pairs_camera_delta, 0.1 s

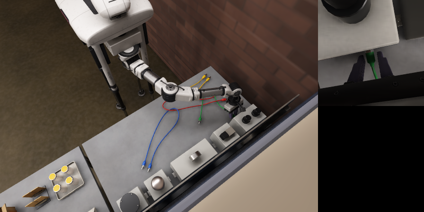R 477 58 1207, 24 68 70, -83 52 -22, 29. Base. Camera 1177, -5 -46 -89

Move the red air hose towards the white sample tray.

position x=-1 y=-4 z=-4 rotation rx=+0.0 ry=+0.0 rz=+0.2
